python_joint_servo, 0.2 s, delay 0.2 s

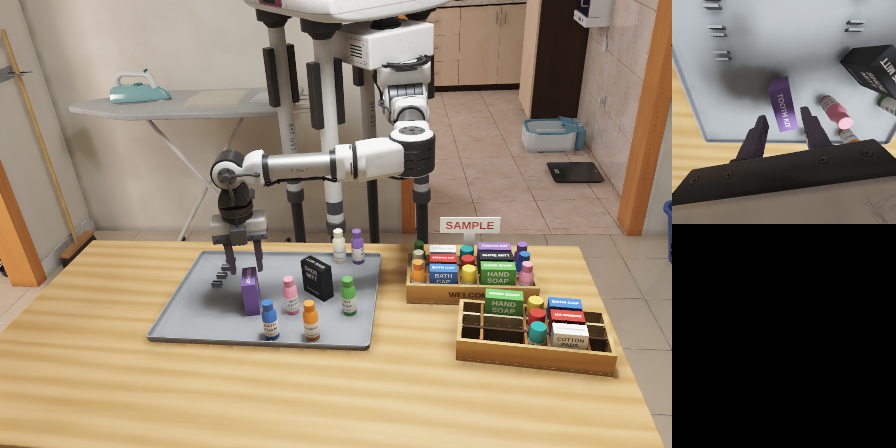R joints 30 91 89 91 90 91 85, 384 -539 111, 1 -1 -100, 44 90 0, 46. Torso joints 681. Base. Camera 1364 -864 759, -76 43 -49, 53 85 -7
arm.servo_j([0.520, 1.589, 1.555, 1.586, 1.564, 1.585, 1.491])
arm.gripper.move(0.046)
torso.move(0.681)
base.move(0.000, 0.000, 0.000)

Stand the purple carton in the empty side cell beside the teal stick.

arm.servo_j([0.521, 1.548, 1.600, 1.587, 1.606, 1.540, 1.505])
